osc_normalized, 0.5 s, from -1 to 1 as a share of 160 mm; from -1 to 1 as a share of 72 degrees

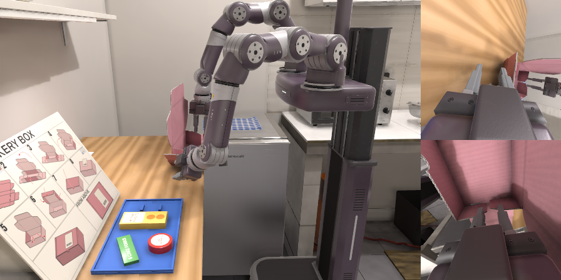R 455 -103 973, 6 -1 -100, 98 -16 6, 31. L 523 259 949, 50 -69 -53, -12 -66 74, 40. Base. Camera 430 1230 1378, -1 -95 -32, -100 2 -1

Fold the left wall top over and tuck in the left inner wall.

[0.000, 0.000, 0.000, 0.000, 0.000, 0.000, 0.32, -0.036, -0.292, 0.259, -0.005, 0.004, -0.001, -0.06, 0.000, 0.000, 0.000]
